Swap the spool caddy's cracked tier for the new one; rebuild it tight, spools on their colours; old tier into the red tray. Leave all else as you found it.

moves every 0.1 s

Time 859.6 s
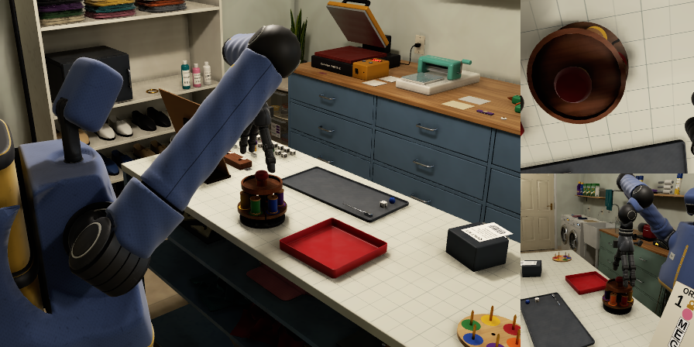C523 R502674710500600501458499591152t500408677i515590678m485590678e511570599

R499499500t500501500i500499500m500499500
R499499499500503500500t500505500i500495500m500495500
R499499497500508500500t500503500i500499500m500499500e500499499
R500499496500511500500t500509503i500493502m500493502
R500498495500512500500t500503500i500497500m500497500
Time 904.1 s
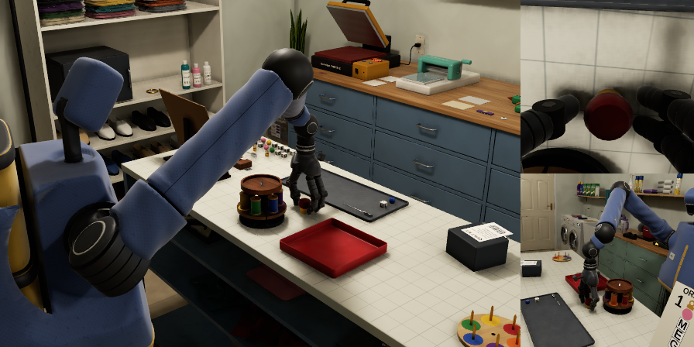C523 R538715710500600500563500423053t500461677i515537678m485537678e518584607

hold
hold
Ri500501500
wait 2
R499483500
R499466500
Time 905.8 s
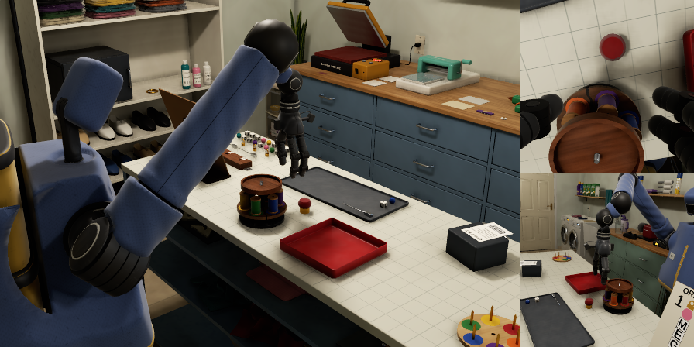C523 R525680706500600500537500407086t500445677i515554678m485554678e509566596

R478493493499513500500t500490500i500510500m500510500
R478492494499513500500t500496500i500504500m500504500
R477492494500514501500t500489500i500511500m500511500
R478492494500514501500t500497500i500503500m500503500
R479493493500513500500t500490500i500509500m500510500
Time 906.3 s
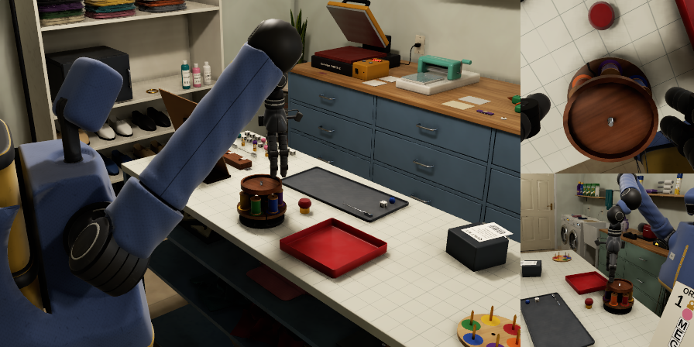C523 R513676702500600500512500401109t500433677i515565678m485565678e511566592

R478493494499513500500t500498500i500502500m500502500
R478493494499513500500t500491500i500509500m500509500
R480493494500512500500t500488500i500513500m500513500
R487495496500507500500t500488500
hold
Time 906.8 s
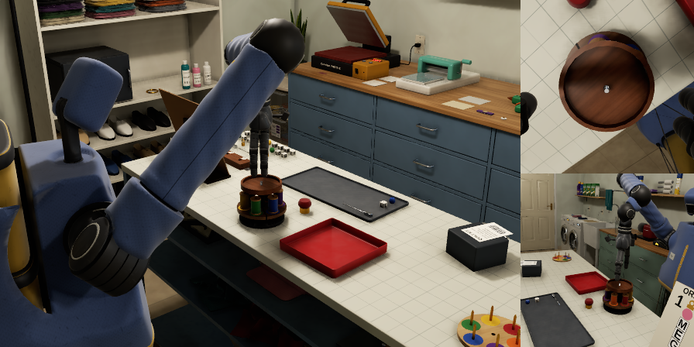C523 R504673699500600500491500400138t500419677i515579679m485580679e512565589

hold
hold
hold
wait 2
R498499501
hold
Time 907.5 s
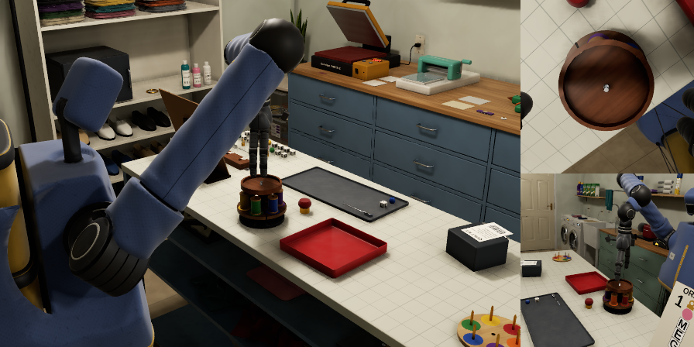C523 R504673699500600500491500400142t500417677i515581679m485582678e512565590

R498499500
hold
hold
R498508500500501500500
R497519500
R498527500
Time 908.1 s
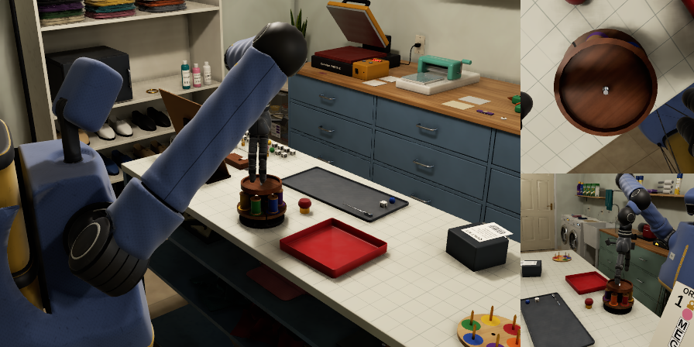C523 R503679699500600500490500401142t500417677i515581679m485582678e514567590

R498530500
R498527500e509513506
R498521500
R498511500
R499503500
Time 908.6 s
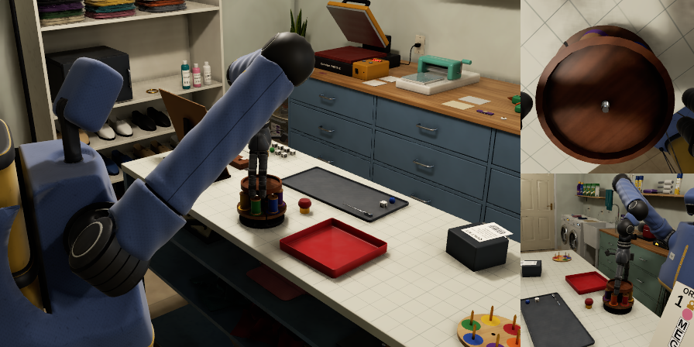C523 R503690699500600500490500401142t500417677i515581679m485582678e518573593

hold
Rt500505500i500497500m500497500
Rt500513500i500489500m500489500
Rm500489500
Rt500508499i500490499m500490499
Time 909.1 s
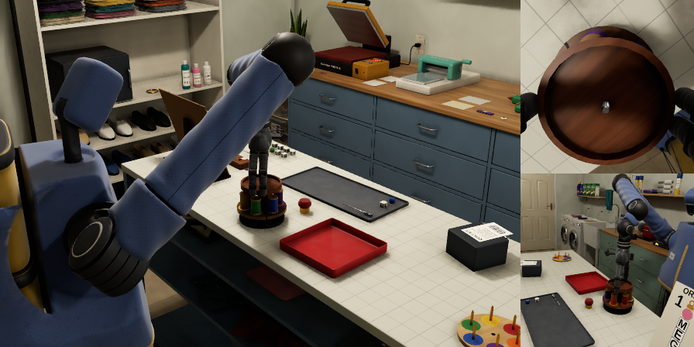C523 R503690699500600500490500401123t500426677i515571679m485571678e518573593

Rt500497501i500502500m500502500
Rt500505502i500498501m500498501
Rt500515503i500491502m500491502
Rt500519502i500487502m500487502
Rt500519502i500484501m500485501
Rt500522501i500484501m500484501
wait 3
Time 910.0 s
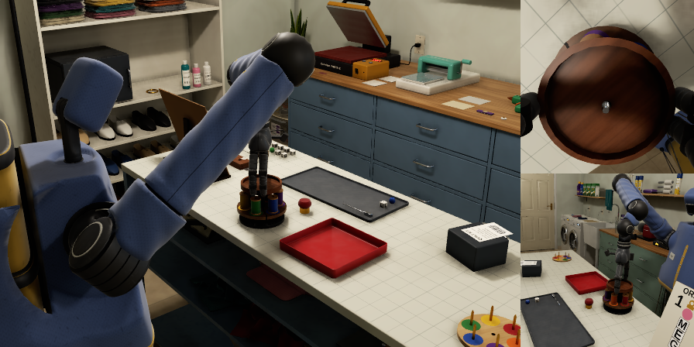C523 R503690699500600500490500401119t500427678i515569679m485568679e518573593

R498484500
R499467500
R500455499
R503455498
R513467497
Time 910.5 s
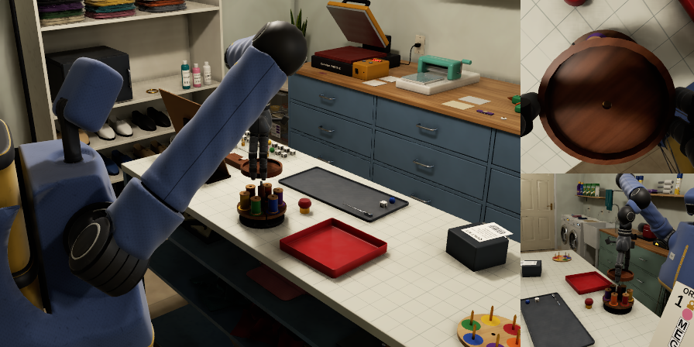C523 R504674698500600500490500400119t500427678i515569679m485569679e513565589

R524485493
R537501489
R548510484e514506487
R555515482e516509486
R557515481e518511487
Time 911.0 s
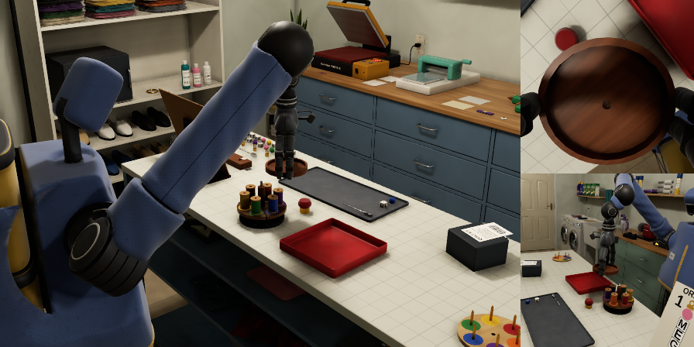C523 R526674692499600500490500400119t500427678i515569679m485569679e517566582

R557516481e518513489
R558516481e517513491
R558516481e516514493
R558515482e515515495
R558516481e515516497
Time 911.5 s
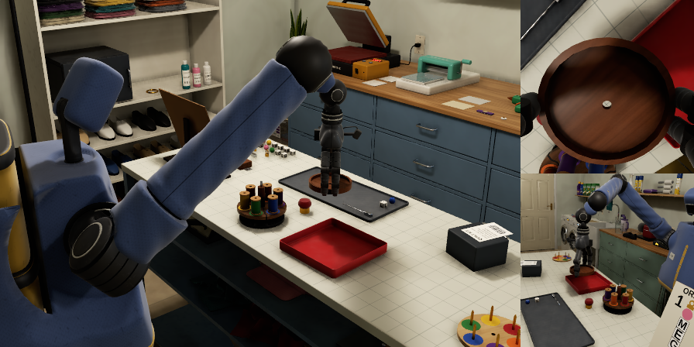C523 R558683682499600500490500400119t500427678i515569679m485569679e526573576

R558516481e515517499
R557516482e514518501
R557517482e519525502
R556518482500500499500e522531502
R553521483
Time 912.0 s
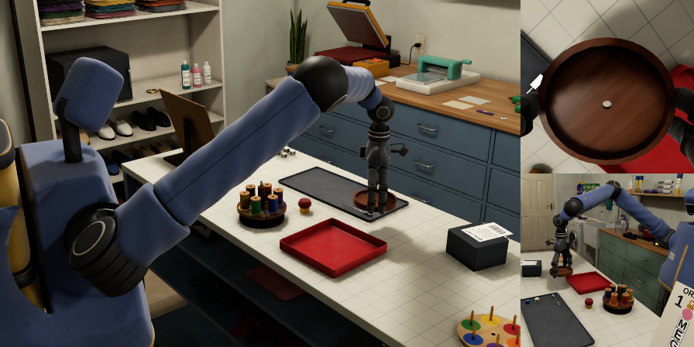C523 R590693671499600500490500400119t500427678i515569679m485569679e535584575

R540531487
R526537493e520534503
R512538497e521537499
R503532499
R499517500
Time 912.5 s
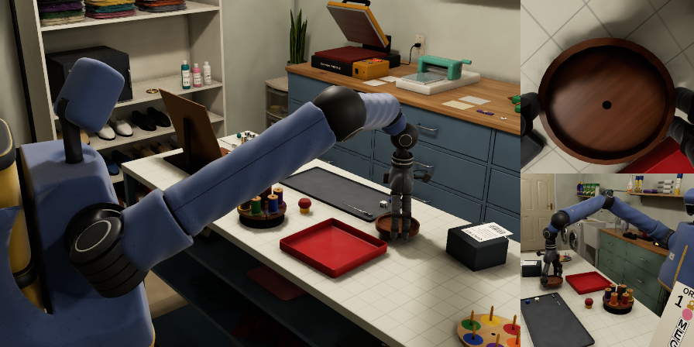C523 R603712667499600500490499400119t500427678i515569679m485569679e544599575

R498503500
hold
hold
R499504502
R499508504
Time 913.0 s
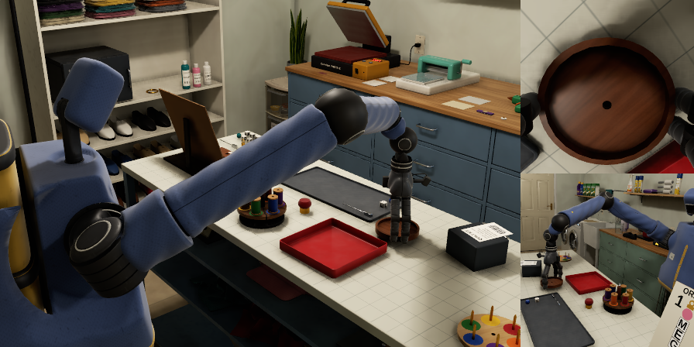C523 R603714667500600500490500400119t500427678i515569679m485569679e545600575

R498508503
R498505501499500500500t500517501i500488501m500488501
R499502500t500506500i500496500m500496500
Rt500499500i500501500m500501500
Rt500498500i500502500m500502500
